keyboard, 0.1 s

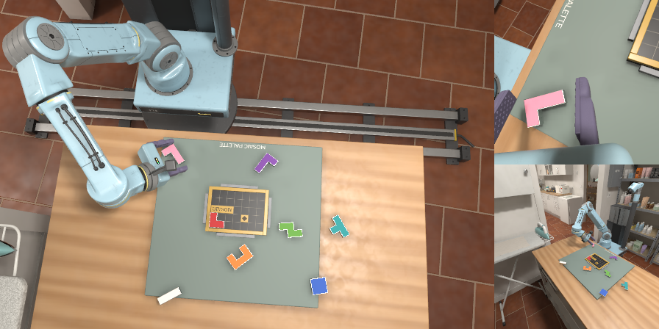R -175 957 207, 70 62 36, 47 -1 -88, 70. Base. Camera 1028, -1 98 22, 100 1 0

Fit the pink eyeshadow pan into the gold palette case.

> a2 f5 w6 q1
